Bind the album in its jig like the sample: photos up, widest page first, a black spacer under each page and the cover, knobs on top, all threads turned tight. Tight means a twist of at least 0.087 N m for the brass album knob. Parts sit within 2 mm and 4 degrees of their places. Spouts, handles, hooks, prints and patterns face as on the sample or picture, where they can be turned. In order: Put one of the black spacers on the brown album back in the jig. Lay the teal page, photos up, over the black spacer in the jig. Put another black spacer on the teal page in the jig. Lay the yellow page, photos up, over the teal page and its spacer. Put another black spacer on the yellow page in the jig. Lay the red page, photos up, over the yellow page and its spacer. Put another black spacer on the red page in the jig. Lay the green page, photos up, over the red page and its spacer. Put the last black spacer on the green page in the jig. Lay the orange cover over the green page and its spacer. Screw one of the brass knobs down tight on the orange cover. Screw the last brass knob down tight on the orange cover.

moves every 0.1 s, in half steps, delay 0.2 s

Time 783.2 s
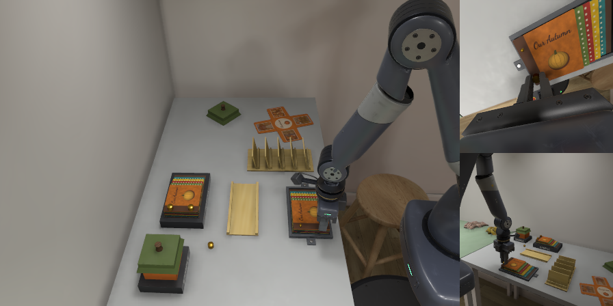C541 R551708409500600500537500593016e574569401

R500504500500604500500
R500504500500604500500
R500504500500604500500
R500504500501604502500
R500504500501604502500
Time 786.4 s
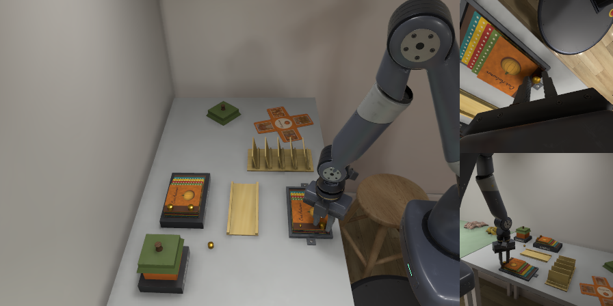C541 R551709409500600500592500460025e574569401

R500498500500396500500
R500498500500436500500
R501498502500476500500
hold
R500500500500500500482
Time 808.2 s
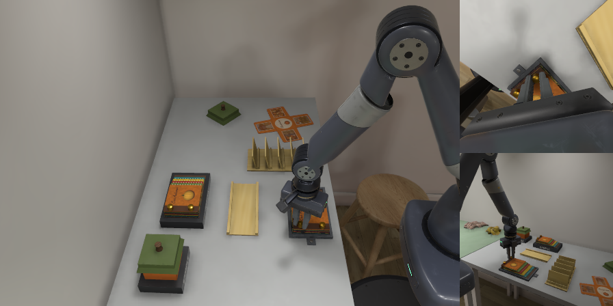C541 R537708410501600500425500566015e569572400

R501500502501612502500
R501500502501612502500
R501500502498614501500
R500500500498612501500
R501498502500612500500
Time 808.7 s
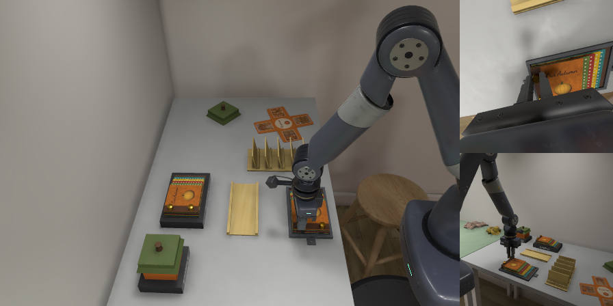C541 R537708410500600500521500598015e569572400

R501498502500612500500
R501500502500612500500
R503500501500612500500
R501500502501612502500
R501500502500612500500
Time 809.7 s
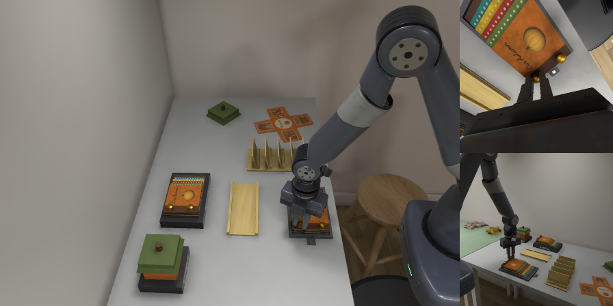C541 R537708410500600500575499434015e569572400

R503500501500614500500
R503500501500604500500
R503500501500566500500
R503498501500524500510
R503498501500504500506
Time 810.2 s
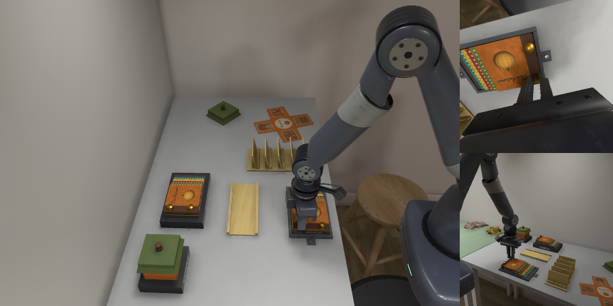C541 R537708410500600500497500400015e569572400

hold
R500500500
hold
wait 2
R502500499500452500500
R502500499500406500500
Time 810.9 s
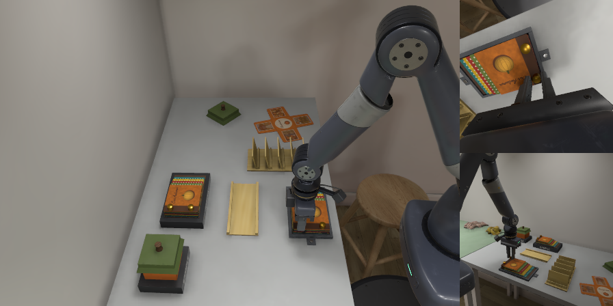C541 R537708410500600500492500400021e569572400

R502498499500388500500
R500498500500388500500
R501498502500388500500
R501500502500388500500
R502500499500390500500
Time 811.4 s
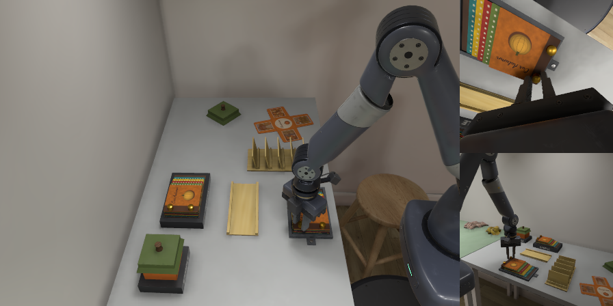C541 R537708410500600500578500437021e569572400

R502500499500388500500
R502498499500388500500
R501498502500388500500
R501498502500388500500
R500500500500386500500
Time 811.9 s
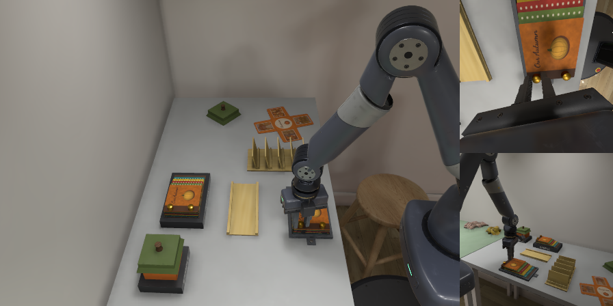C541 R537708410500600500594500535021e569572400

R502500499500388500500
R502500499500388500500
R503498501500388500500
R500498500500388500500
R500500500500388500500
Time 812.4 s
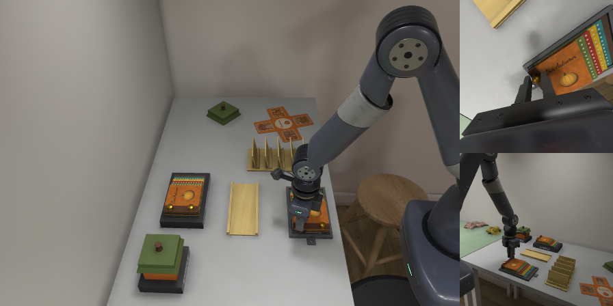C541 R537708410500600500516500599021e569572400

R502500499500386500500
R503498501500388500500
R501498502500388500500
R500500500501388502500
R502500499501388502500
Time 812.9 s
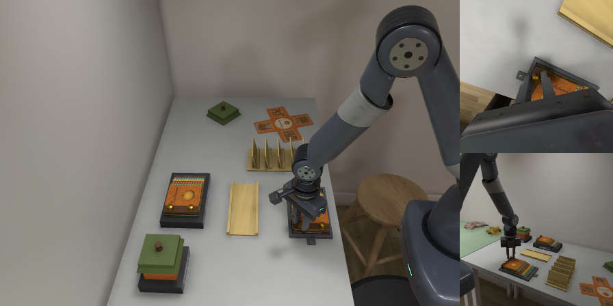C541 R537708410500600500423501563021e569572400

R502498499500386500500
R501498502502388499500
R501500502502388499500
R502500499500388500497
R502498499500388500500
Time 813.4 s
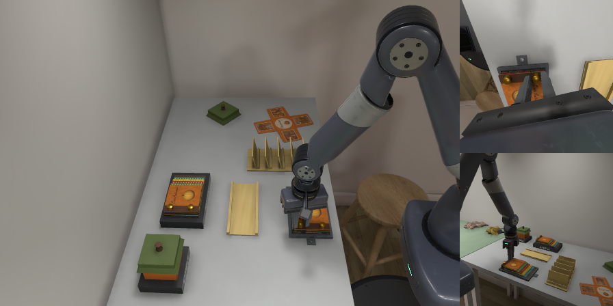C541 R537708410500600500406500465021e569572400

R502498499500396500500
R500500500500434500500
R501500502500476500500
hold
R502498499500500500482
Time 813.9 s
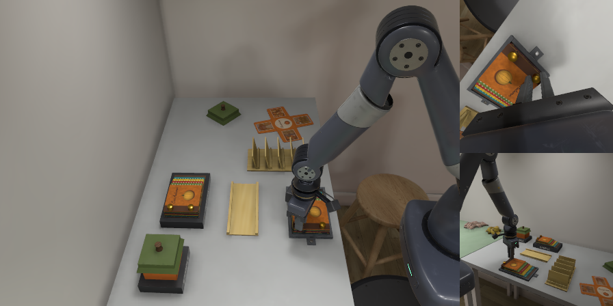C541 R537708410500600500452500412018e569572400

hold
hold
hold
R501500502500508500500
R501500502500548500500
R502500499500588500500
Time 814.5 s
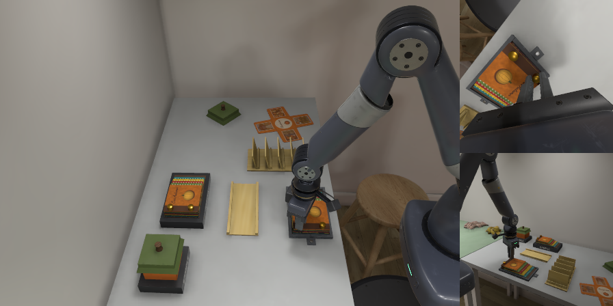C541 R537708410501600500452500412016e569572400

R502500499501608502500
R502500499501612502500
R500500500498612501500
R500500500498612501500
R501500502500612500500
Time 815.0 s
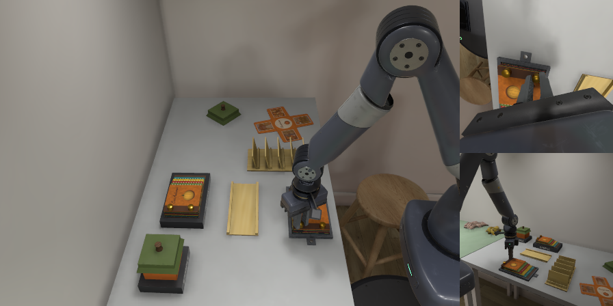C541 R537708410500600500402500478016e569572400

R503500501500612500500
R502500499500614500500
R502500499500614500500
R500500500500612500500
R501500502501612502500
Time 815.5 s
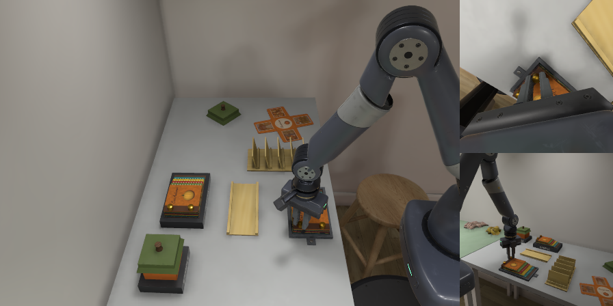C541 R537708410501600500433500574016e569572400

R501500502501612502500
R500500500500612500500
R500500500500612500500
R501500502499612503500
R501500502499612503500
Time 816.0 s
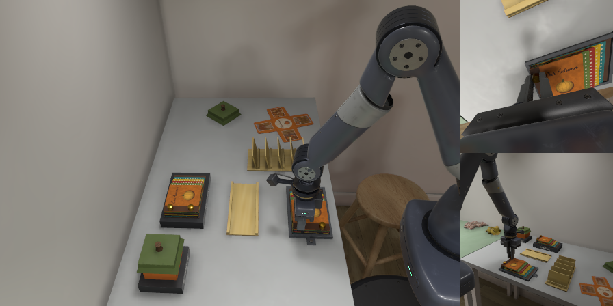C541 R537708410501600500530500595016e569572400

R501500502500612500500
R501500502500612500500
R503500501500612500500
R503500501500612500500
R503500501500612500500
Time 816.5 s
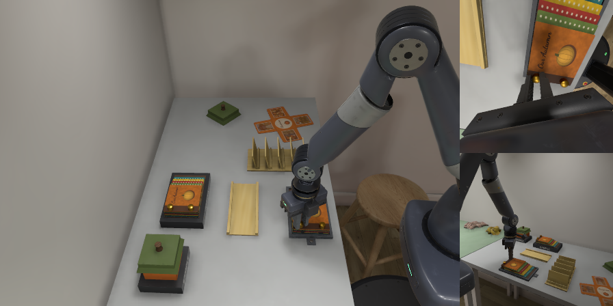C541 R537708410500600500598500522016e569572400

R501500502500614500500
R501500502500612500500
R501500502500612500500
R501500502500612500500
R501500502500612500500
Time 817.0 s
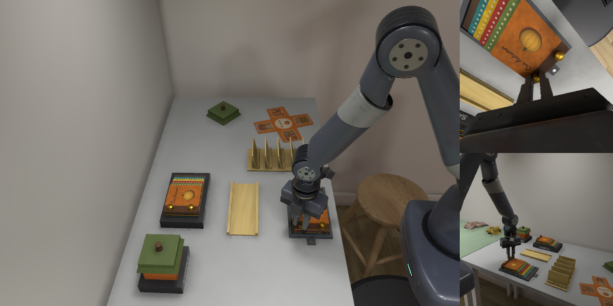C541 R537708410500600500567500426016e569572400

R501500502501606502500
R503500501501568502500
R503500501500524500510
R503500501500504500506
hold
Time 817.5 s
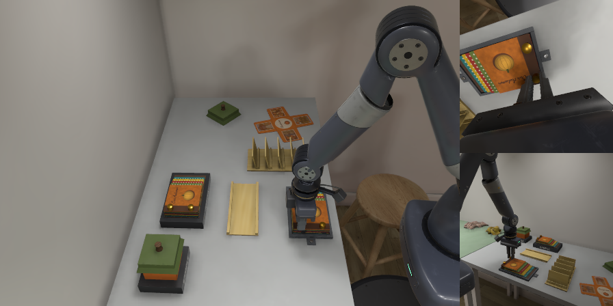C541 R537708410500600500492500400017e569572400

R500498500
hold
hold
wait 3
R502500499500454500500
R502500499500406500500
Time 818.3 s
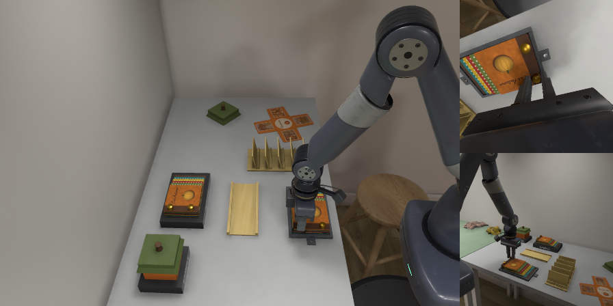C541 R537708410500600500492500400022e569572400

R502500499500388500500
R503498501500388500500
R501498502500390500500
R500498500500388500500
R502500499500388500500
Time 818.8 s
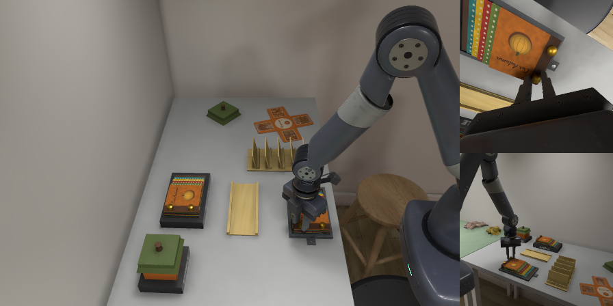C541 R537708410500600500577500437022e569572400

R502500499500388500500
R501500502500388500500
R500498500500386500500
R502498499500388500500
R502500499500388500500
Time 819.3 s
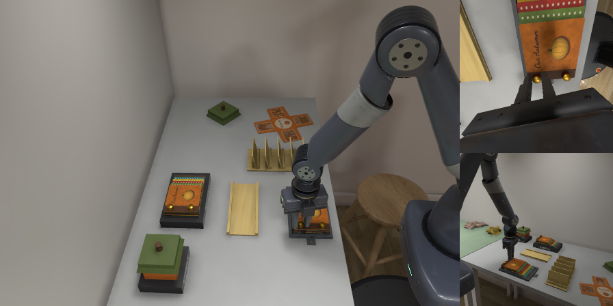C541 R537708410500600500594500535022e569572400

R501500502500388500500
R501498502500388500500
R502498499500388500500
R502500499501388502500
R500500500501388502500
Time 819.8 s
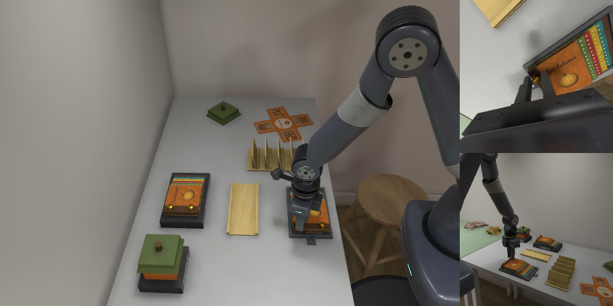C541 R537708410500600499516501599022e569572400

R501498502502388499500
R503498501502388499500
R502500499500388500500
R502500499500388500500
R500500500500388500500
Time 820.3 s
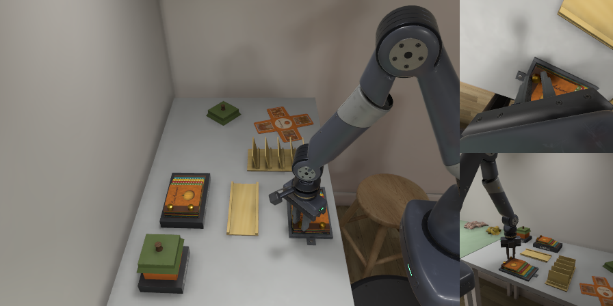C541 R537708410500600500423500563022e569572400

R500498500500388500500
R501498502500388500500
R503498501500386500500
R502500499500388500497
R502500499501390502500
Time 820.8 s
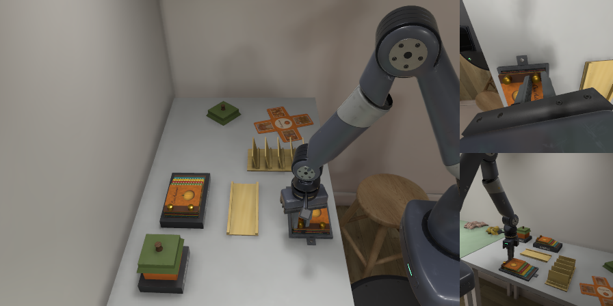C541 R537708410501600500407500464022e569572400

R500500500501396502500
R501498502500434500500
R501498502500476500500
hold
R502500499500500500481
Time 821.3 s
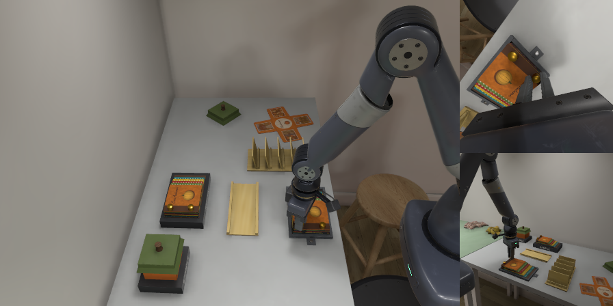C541 R536708410500600500452500412019e569572400

hold
hold
hold
R502500499500508500500
R502500499500546500500
R502500499500588500500
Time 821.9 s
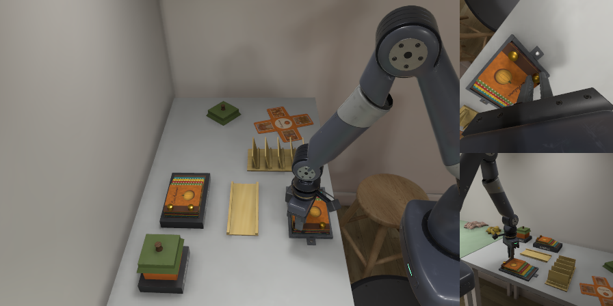C541 R537708410500600500452500412015e569572400

R502500499500610500500
R500500500500612500500
R501500502500612500500
R501500502500610500500
R502500499500612500500
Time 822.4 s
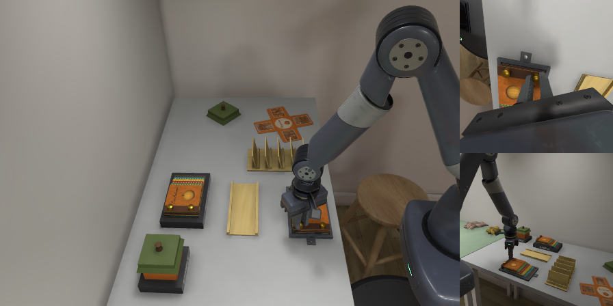C541 R537708410500600500402500479015e569572400

R502500499498614501500
R500500500498614501500
R501500502500614500500
R501500502500612500500
R500500500500612500500
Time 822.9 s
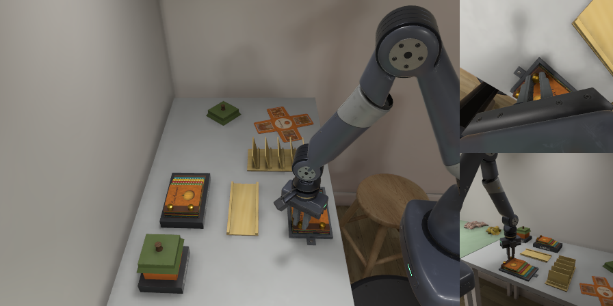C541 R537708410500600500433500574015e569572400

R500500500500612500500
R500500500500612500500
R500500500501612502500
R501500502501612502500
R501500502500612500500
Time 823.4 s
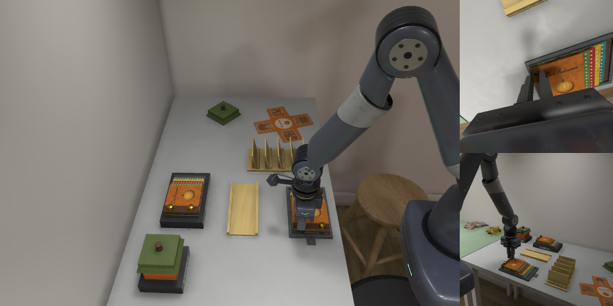C541 R537708410501600500530500595015e569572400

R501500502498612501500
R501500502498614501500
R501500502500614500500
R501500502500612500500
R503500501500612500500
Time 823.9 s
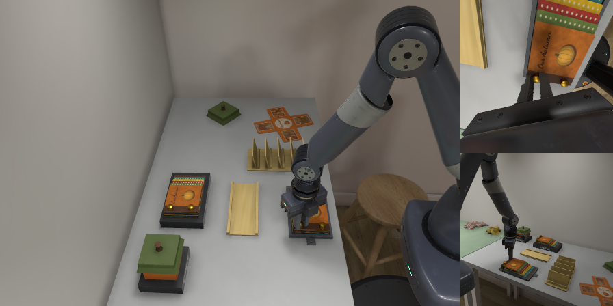C541 R537708410500600499598500521015e569572400

R503500501500612500500
R503500501500612500500
R501500502500612500500
R503500501500612500500
R503500501500612500500
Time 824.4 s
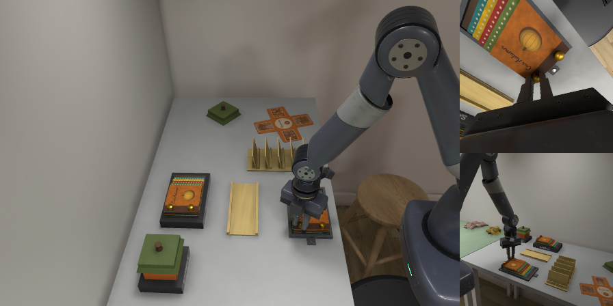C541 R536708410500600500567500426015e569572400

R503500501500606500500
R503500501500566500500
R503500501500522500510
R503500501500504500506
hold
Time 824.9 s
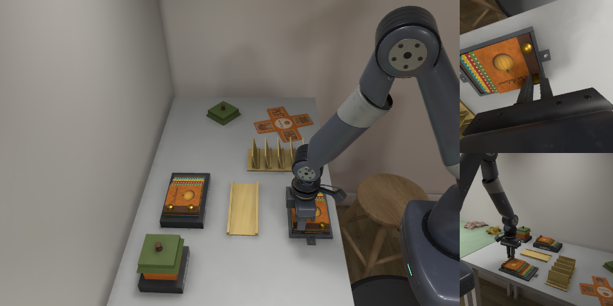C541 R536708410500600500493500400015e569572400

hold
hold
hold
R500498500500454500500
R500498500500406500500
R500498500500388500500
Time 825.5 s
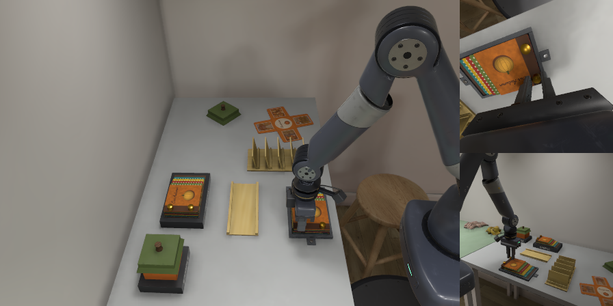C541 R537709410500600500505500400021e569572400

R502500499500390500500
R502500499500388500500
R502500499500388500500
R501498502500388500500
R501498502500388500500
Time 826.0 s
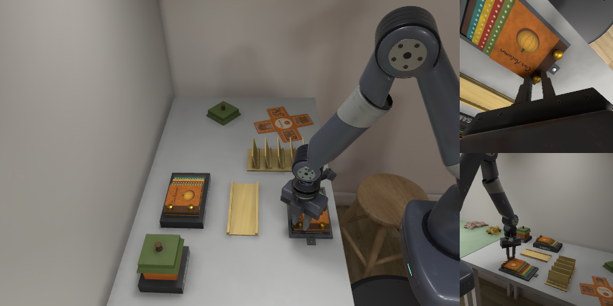C541 R537709410500600500589500454021e569572400

R500500500500388500500
R502500499500386500500
R502498499500388500500
R503498501500388500500
R501500502500388500500
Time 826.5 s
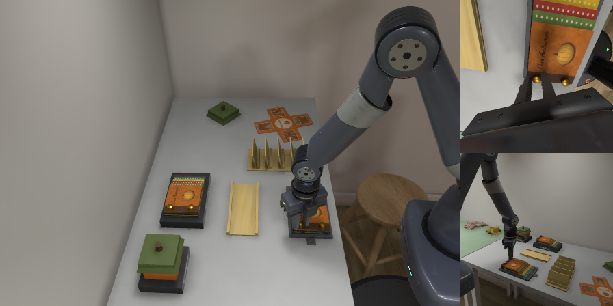C541 R537708410500600500584500554021e569572400

R500500500500388500500
R500500500500388500500
R502498499500388500500
R503498501500388500500
R503500501500388500500
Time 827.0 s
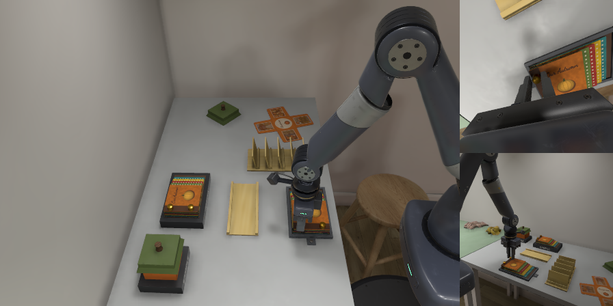C541 R537708410500600500495500600021e569572400

R500500500500388500500
R500498500501388502500
R502498499501388502500
R503500501500388500500
R500500500502388499500
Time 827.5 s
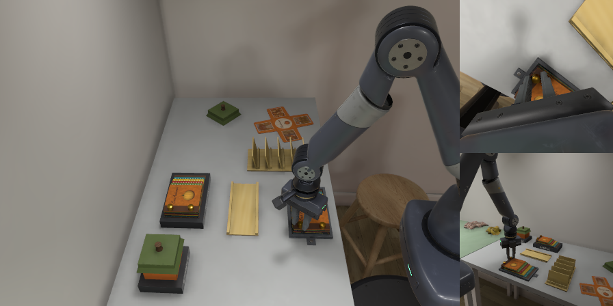C541 R537708410500600500411500546021e569572400

R500498500502388499500
R502498499500386500500
R503500501500388500497
R503500501500388500500
R502498499500394500500
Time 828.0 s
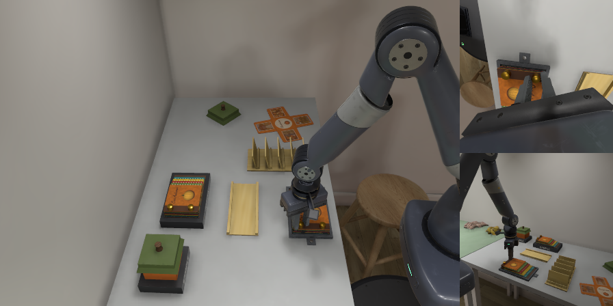C541 R537708410500600500415500447021e569572400

R500498500500434500500
hold
hold
R502500499500500500482
hold
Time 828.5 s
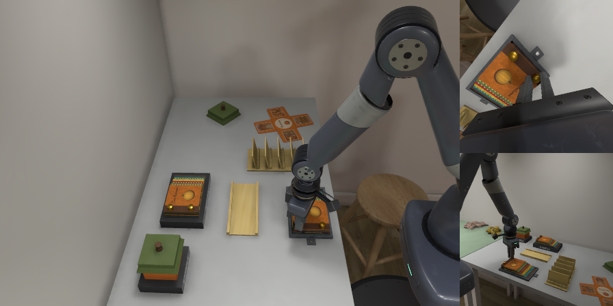C541 R537708410500600500452500412018e569572400

hold
hold
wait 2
R501500502500548500500
R501502502500594500500
R503502501500610500500
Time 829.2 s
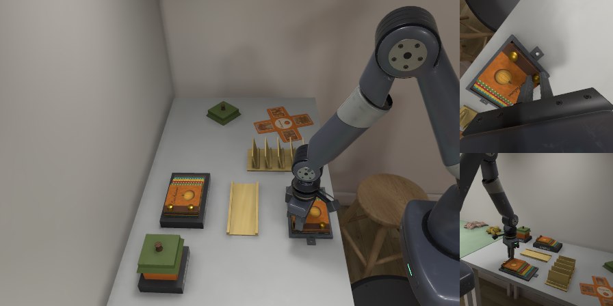C541 R537708410501600500441500419016e569572400

R502504499501610502500
R502504499501608502500
R502504499498604501500
R500504500498604501500
R500504500500604500500
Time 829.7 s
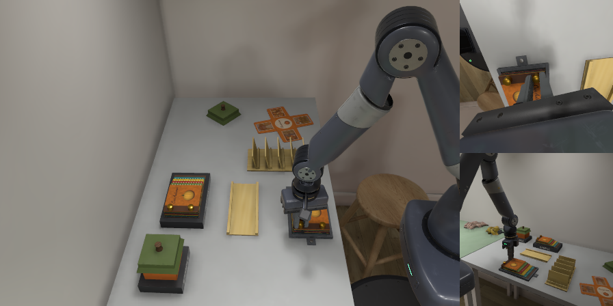C541 R537709410500600500400500507016e569572400

R500504500500604500500
R500504500498604501500
R500504500498604501500
R500504500500604500500
R500504500500602500500
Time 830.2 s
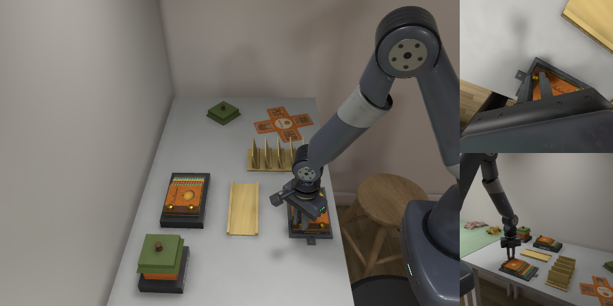C541 R537709410500600500450500586016e569572400

R500504500500604500500
R500504500500604500500
R501504502498604501500
R501504502498604501500
R501504502500604500500
